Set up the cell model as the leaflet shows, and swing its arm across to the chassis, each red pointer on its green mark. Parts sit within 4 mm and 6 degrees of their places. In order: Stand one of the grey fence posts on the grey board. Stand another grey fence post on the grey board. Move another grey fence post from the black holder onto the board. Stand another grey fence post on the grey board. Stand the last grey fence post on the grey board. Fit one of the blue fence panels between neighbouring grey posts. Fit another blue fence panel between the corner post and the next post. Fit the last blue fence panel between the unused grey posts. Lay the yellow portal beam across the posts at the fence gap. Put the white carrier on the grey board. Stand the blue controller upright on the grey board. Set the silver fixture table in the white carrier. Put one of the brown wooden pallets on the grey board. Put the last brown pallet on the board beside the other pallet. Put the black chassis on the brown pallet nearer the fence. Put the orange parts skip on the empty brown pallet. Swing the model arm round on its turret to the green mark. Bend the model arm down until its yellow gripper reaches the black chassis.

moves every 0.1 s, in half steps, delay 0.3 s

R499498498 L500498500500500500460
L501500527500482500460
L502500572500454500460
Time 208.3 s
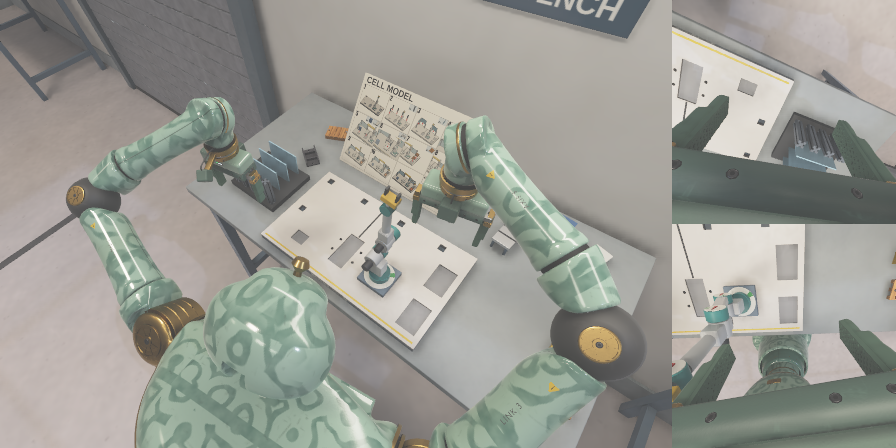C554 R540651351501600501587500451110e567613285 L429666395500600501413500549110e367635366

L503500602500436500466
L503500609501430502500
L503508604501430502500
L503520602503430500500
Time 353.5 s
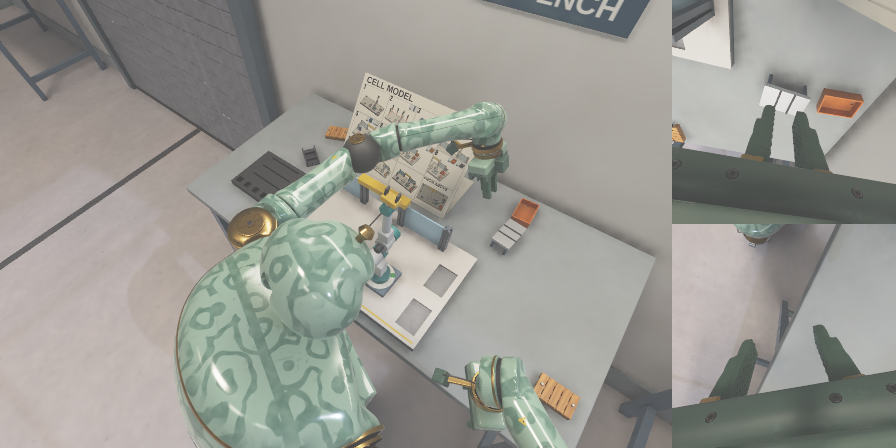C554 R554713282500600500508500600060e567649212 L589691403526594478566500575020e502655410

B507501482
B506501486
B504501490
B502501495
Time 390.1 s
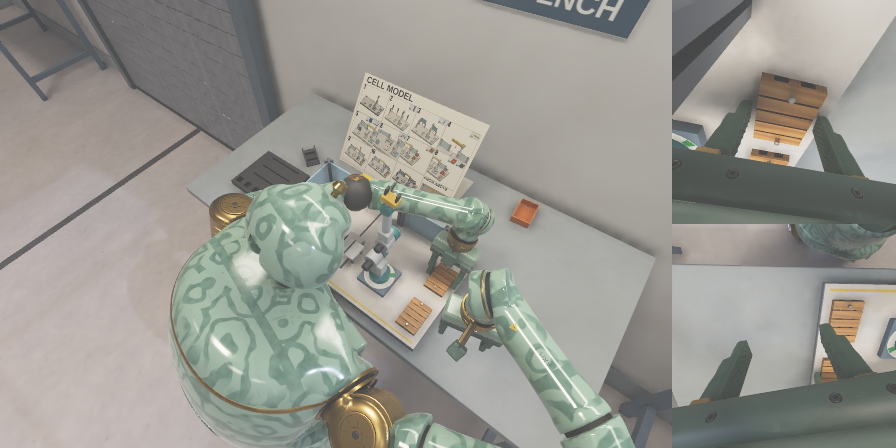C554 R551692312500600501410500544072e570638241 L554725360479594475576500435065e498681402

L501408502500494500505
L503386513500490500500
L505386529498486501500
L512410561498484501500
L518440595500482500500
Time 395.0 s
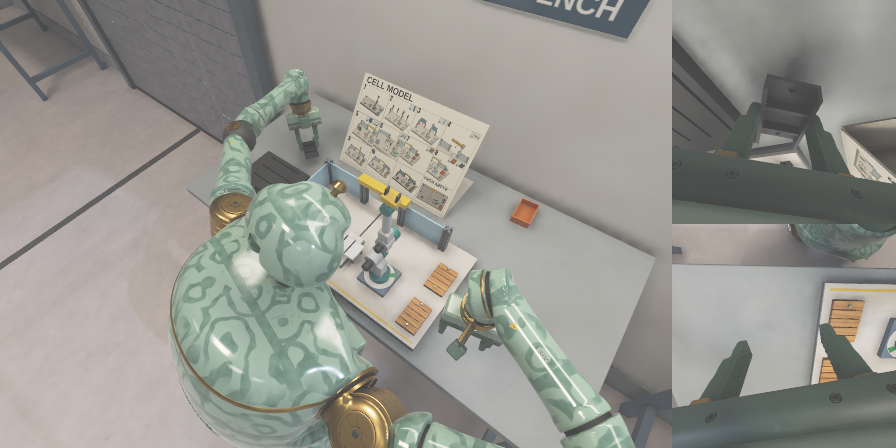C554 R550692312500600501410500544072e570638241 L461718489509594468597499525047e420668444

L525438418
L531468397
L533486389
L534494387
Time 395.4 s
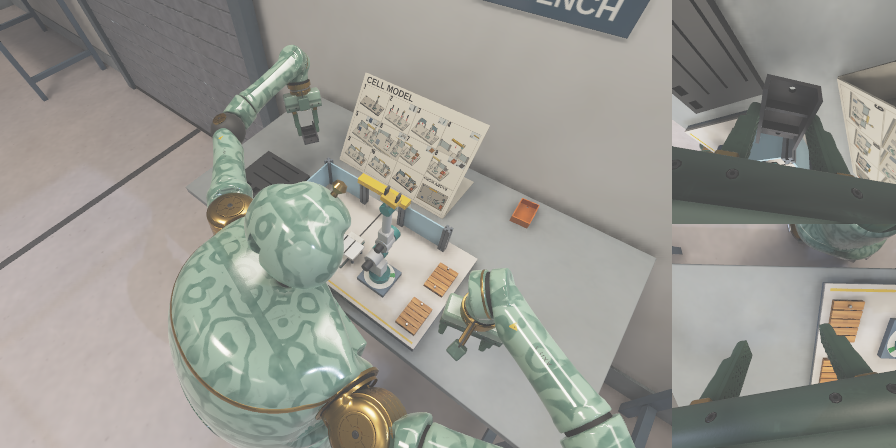C554 R550692312500600501410500544072e570638241 L464697480509595469597499525047e414660443

L536498386
L534500385
L534504387
L534514390
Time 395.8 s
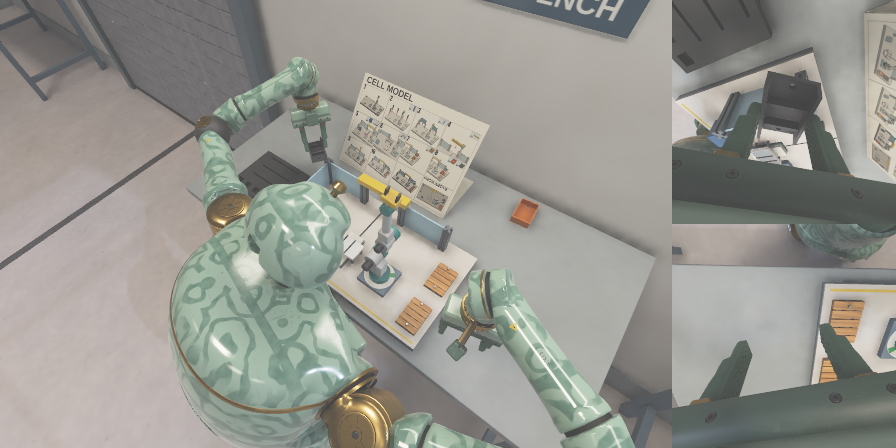C554 R550692312500600501410500544072e570638241 L471695456509594468597499525047e405659441

L528544405
L522570427
L514578456
L505570481
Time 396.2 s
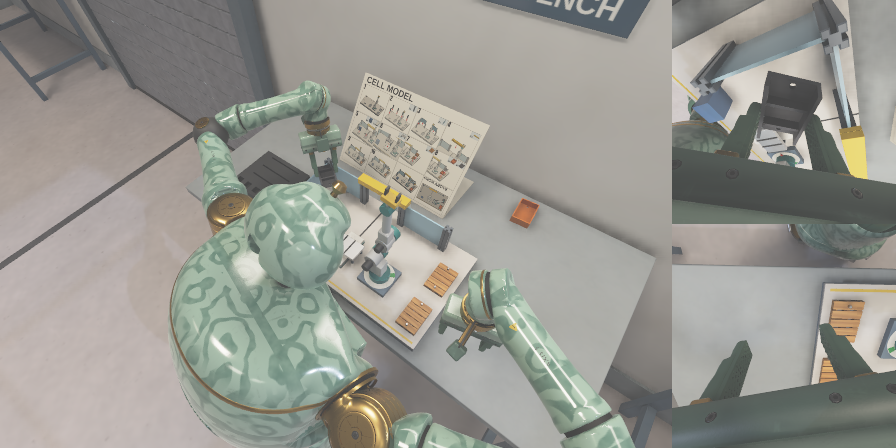C554 R550692312500600501410500544072e570638241 L479698432509594468597499524047e403660440

L499542493
L499514498
hold
hold
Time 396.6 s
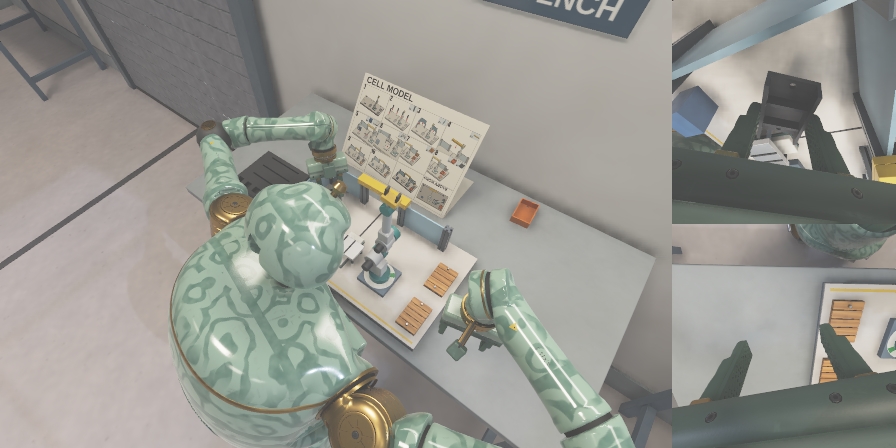C554 R550692312500600501410500544072e570638241 L481713424509594467597500524047e404663440

B502496504
B507486514
B513475525
B517468533
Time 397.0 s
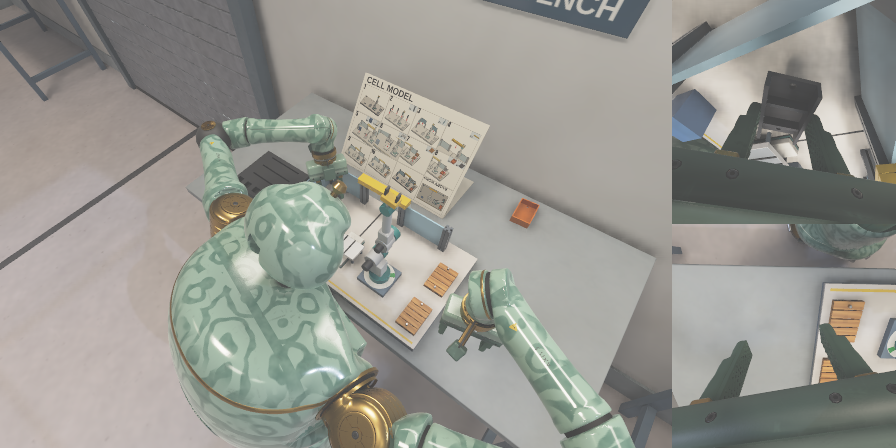C554 R551692312500600501410500544072e570638241 L481714424509594467597499525047e404663440

B517466534
B514471528
B509483517
hold
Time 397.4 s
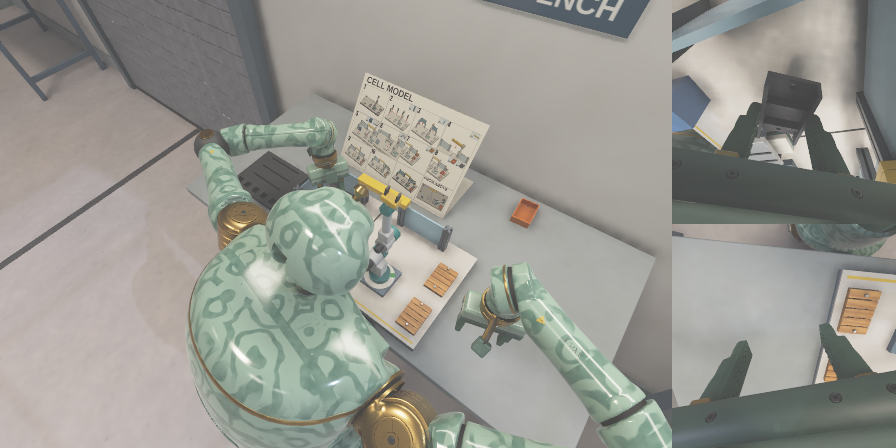C554 R561692314500600501407500536072e584638245 L483714420512594468595499532047e404663432

hold
hold
hold
hold
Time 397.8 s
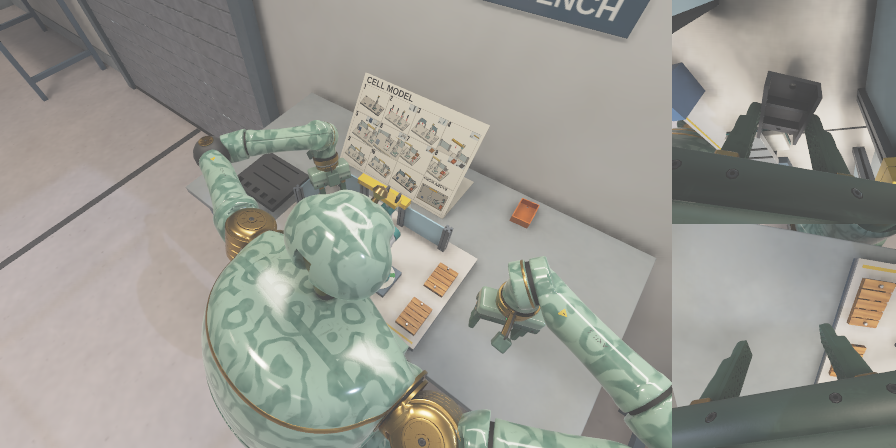C554 R566692316500600501405500532072e595638248 L484714419513594468593499536047e405663425

hold
hold
hold
L536482475500516500500
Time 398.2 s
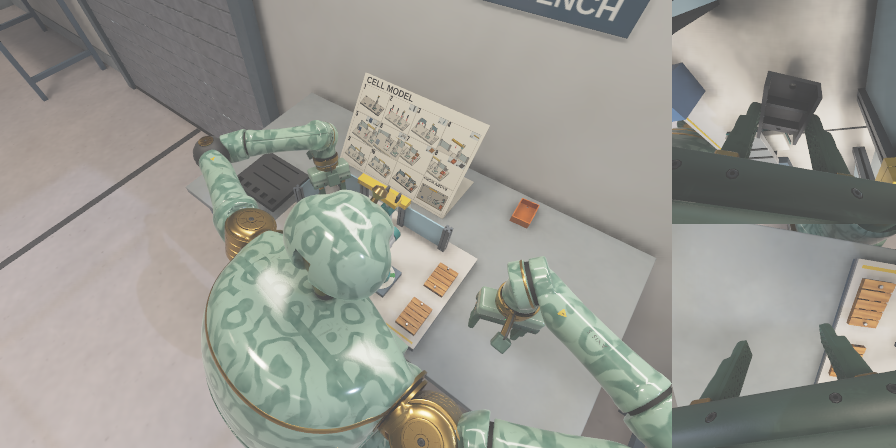C554 R567692316500600501405500532072e595638248 L484714419513594468593499536047e405663425

L575466450500532500500
L593474438500538500500
L598490434500540500500
L595498434499538498500
